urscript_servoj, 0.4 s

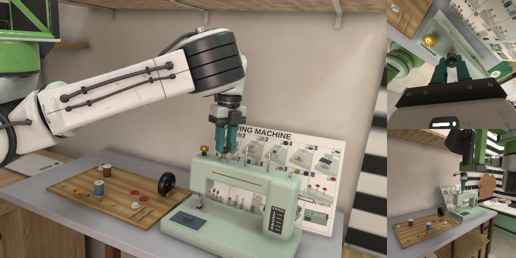R joints 57 111 -94 100 110 -82 158, 862 -134 254, 0 0 -100, 89 -45 0, 25. Torso joints 417. Base. Camera 126 -556 540, 78 57 -27, 60 -79 6
servoj([1.0027, 1.9407, -1.6443, 1.7537, 1.9220, -1.4395, 2.7551])
rq_move(186)
set_torso([0.417])
set_base([0.000, 0.000, 0.0000])

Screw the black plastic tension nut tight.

servoj([1.0019, 1.9430, -1.6449, 1.7523, 1.9243, -1.4393, 2.7804])
rq_move(146)
